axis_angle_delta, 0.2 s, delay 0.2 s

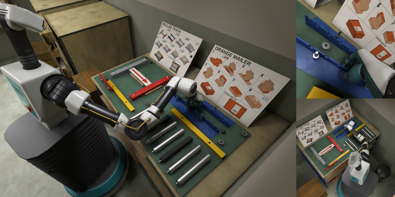R 500 -581 36, -17 6 -98, 92 -34 -19, 7, tips 15 36 125, 24 58 126, 6 58 126, -10 40 66, -21 39 60. Base. Camera -103 -763 757, 53 44 -73, 58 -81 -6

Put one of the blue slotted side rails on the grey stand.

position: 0.0 0.0 0.0; gripper: 0.0; thumb: 0.0 0.9 -0.1; index: 0.0 -0.7 -0.1; middle: 0.0 -0.4 -0.1; ring: 0.0 0.0 -0.1; little: 0.0 0.0 0.0
base: 0.0 0.0 0.0
